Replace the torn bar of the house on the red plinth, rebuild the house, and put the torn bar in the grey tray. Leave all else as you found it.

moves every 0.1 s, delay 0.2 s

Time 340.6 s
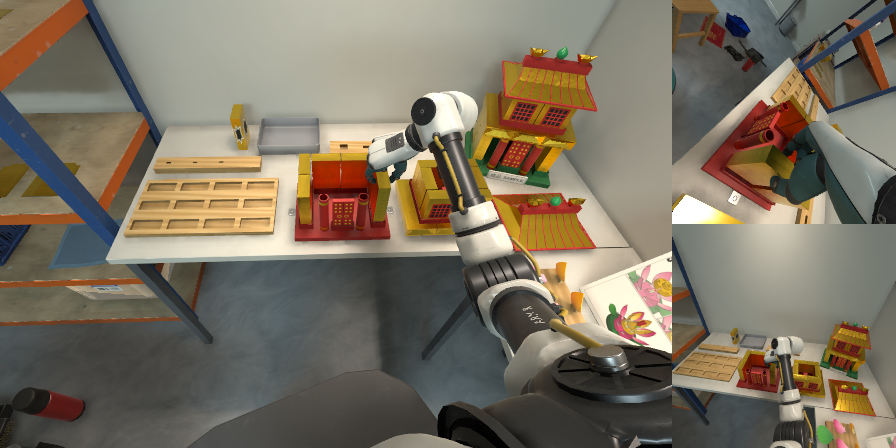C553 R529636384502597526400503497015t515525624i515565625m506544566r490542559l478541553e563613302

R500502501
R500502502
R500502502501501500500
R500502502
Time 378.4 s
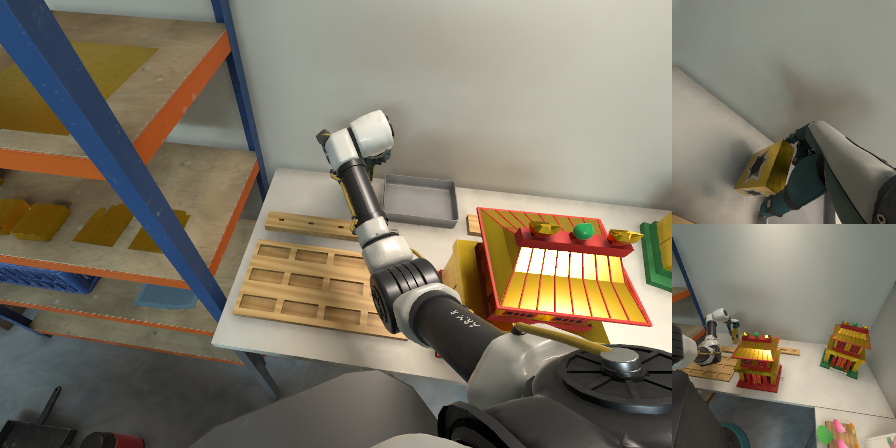C553 R523647402509600499515500599063t515493624i515600626m506544575r490541565l478539559e528616302

hold
Rt500510499i500491499
Rt500499500i500501500
Rt500502501i500498501m500500497r500500498l501500498
Rr500500497
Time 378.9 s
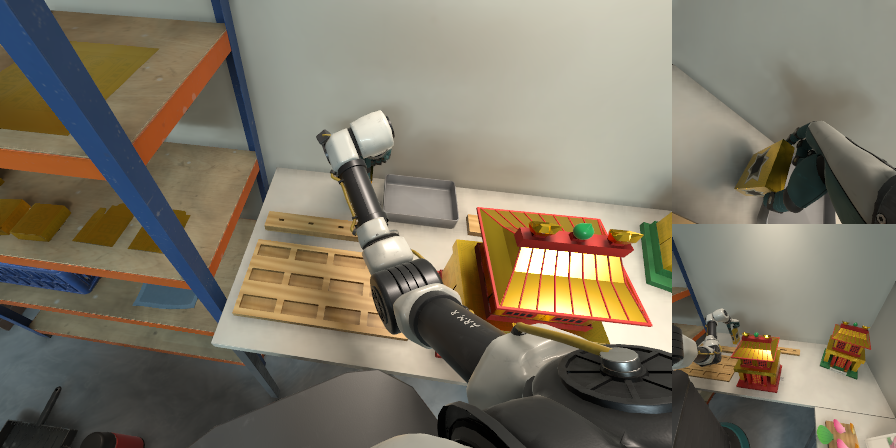C553 R524647402509600499515500599050t515503624i515592625m506544575r490541565l478539559e528617301

Rt500507500i500494500m500500497l501500497
Rt500506500i500494500m500500497r500500497
Rm500500497r500500497l500500498
Rm500500497l500501498
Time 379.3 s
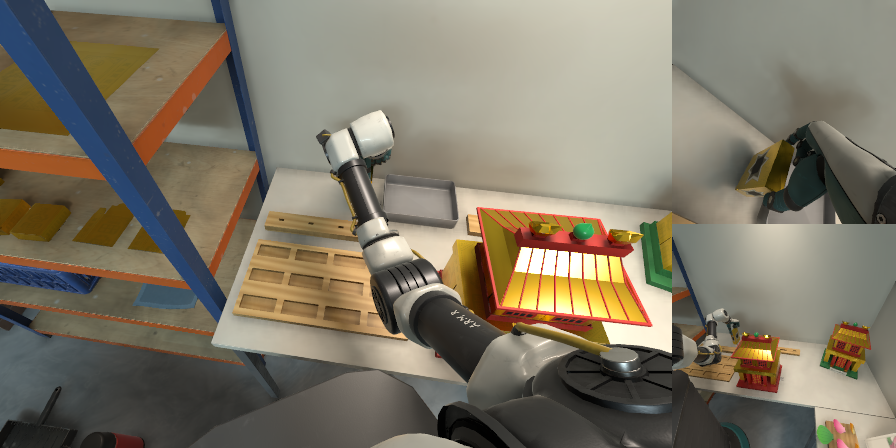C553 R524647402509600499515500599049t515504625i515591626m506544572r490541563l479539557e528617301

Rm500500497r500501498
R499495499l500501499
R499489499
R501481499500500499500
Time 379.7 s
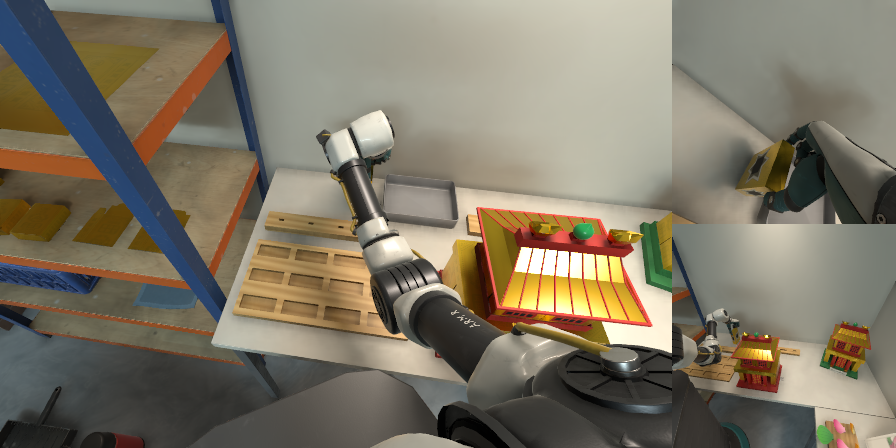C553 R524647402509600499515500599049t515504625i515591626m506544567r490541560l479540554e528616302

R504475498500500497500
R510473498499500493500
R516474497498500488500
R522479497497500484500
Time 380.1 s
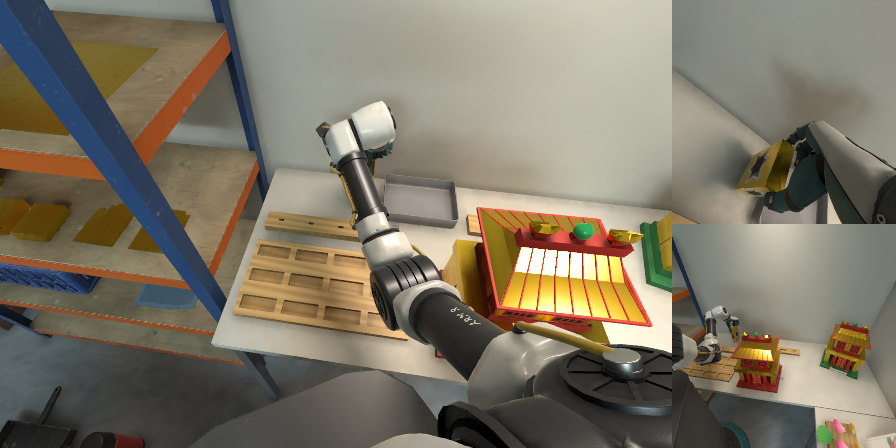C553 R524641402510599499515500599049t515504625i515591626m506544567r490542559l479541554e528615303

R527484496497500482500
R530490496497501481500
R532495496497501481500
R532500496497500482500
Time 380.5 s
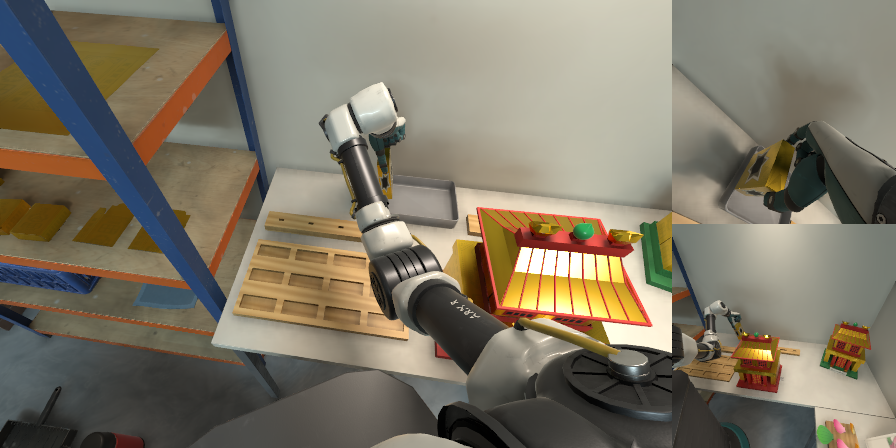C553 R534633401531595495514501599049t515504625i515591626m506544567r490542559l479541554e528613305

R531505495498500482500
R526508496498500486500
R521508497499500491500
R514505497499500495500
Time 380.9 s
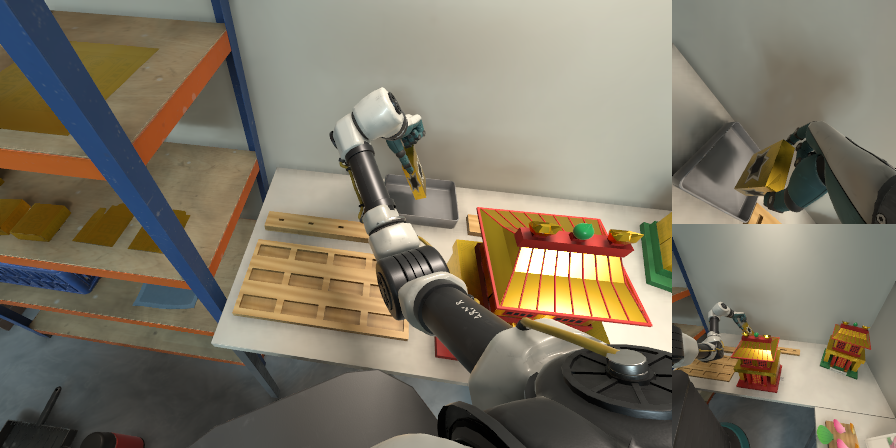C553 R550633399557582491515501599049t515504625i515591626m506544567r490542559l479541554e532614305

R506502498500500498500
hold
hold
R499498498
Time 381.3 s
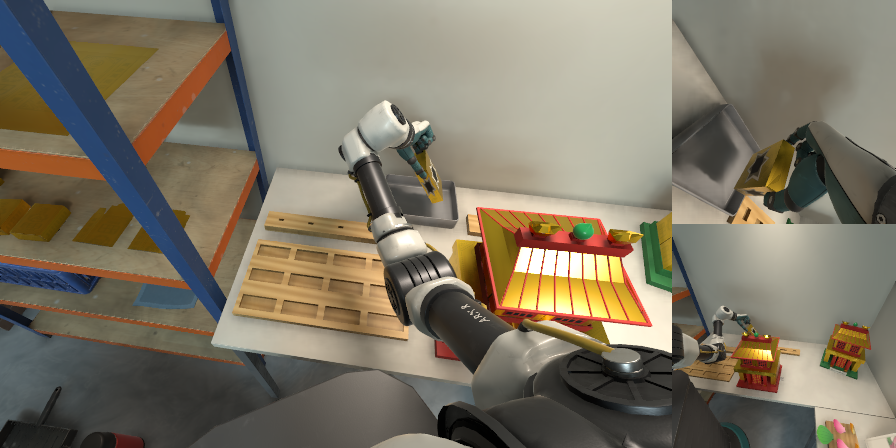C553 R555635399562578490515501599049t515504625i515591626m506544567r490542559l479541554e534615304

R498502499500500499500
R497510500500500498500t500504500i500496500
R497519501501499498500
R497526501m500500501
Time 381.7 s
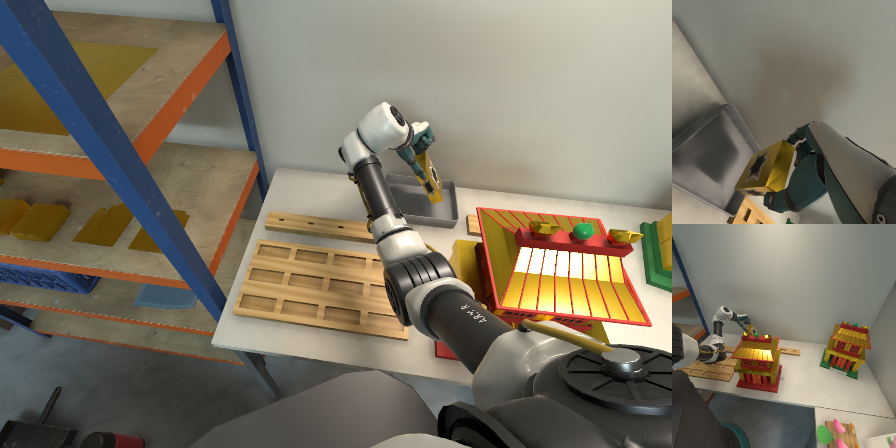C553 R555637399562578490516501599049t515504625i515591626m506544567r490542559l479541554e534615304

R498525500
R499519499t500504500r499500501
R497513499
R493509499l500500501
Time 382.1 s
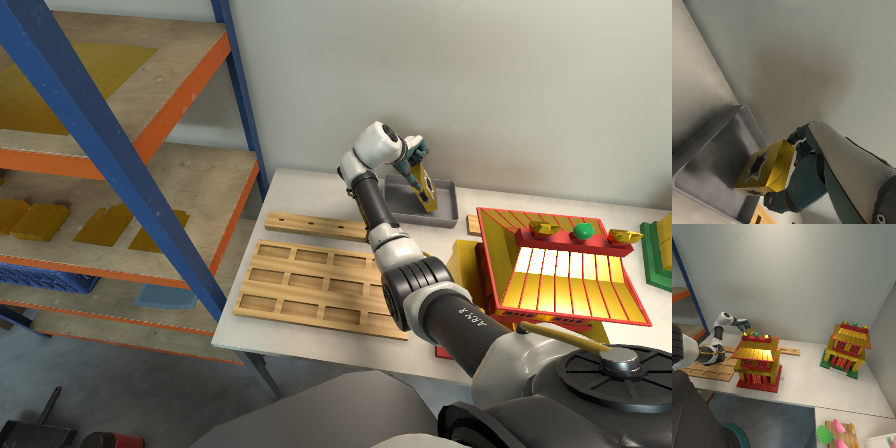C553 R554647400563577491515500599049t515504625i515591625m506544567r490542559l479541554e533616302

R488509500
R485512501
R485516501
R487518501
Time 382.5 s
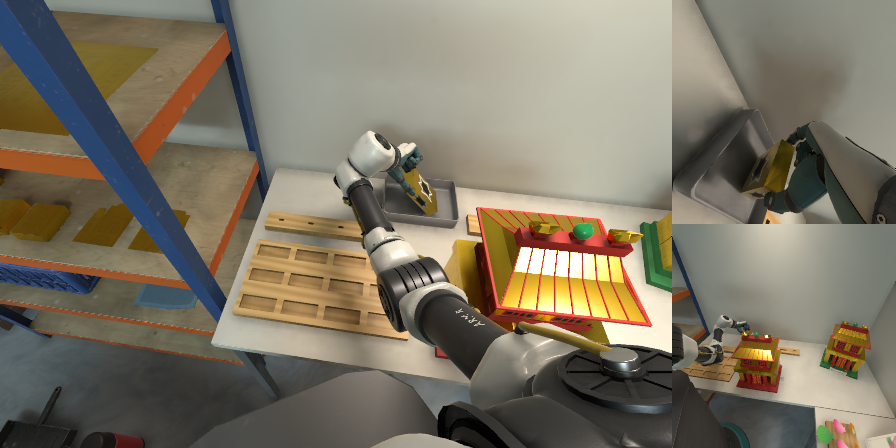C553 R551652400563577491515500599049t515504624i515591625m506544567r490542560l478541555e531616302

R490519500
R492520500500500500500
R495520499
R497518499
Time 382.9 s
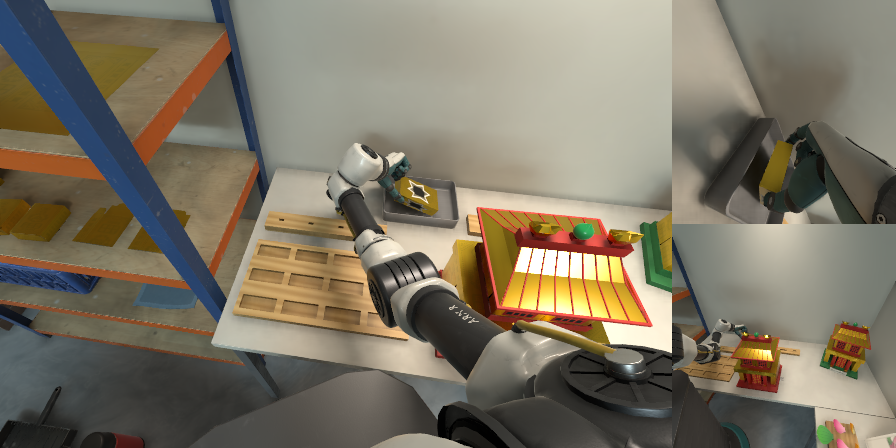C553 R546662401563577490515500599049t515504624i515591625m506544567r490542560l478541555e527614304

R499514499
R500511499
R500506498
R500501499
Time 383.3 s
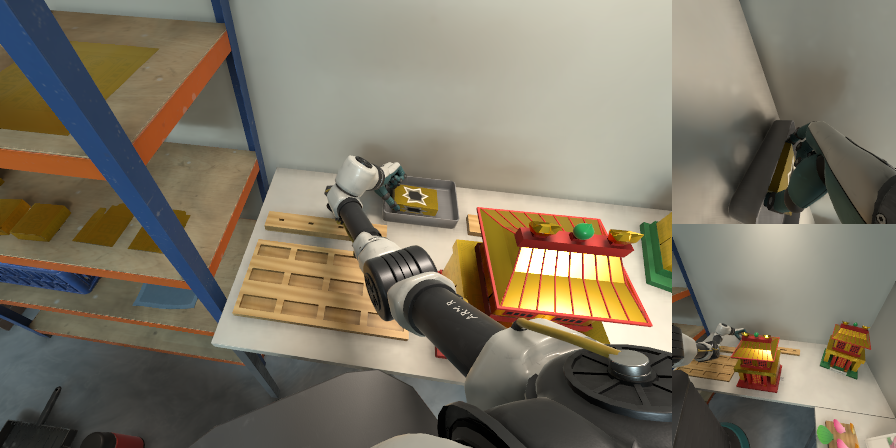C553 R545669401563577490515500599049t515504624i515591625m506544567r490542560l478541555e526613305

Rt500502500i500498500
Rt501500500i501500500
Rt500498500i500502500
Rt500496500i500504500
Rt500491500i500508500m500500502r500500501l500500501
Ri500506500m500500504r500499503l500500502
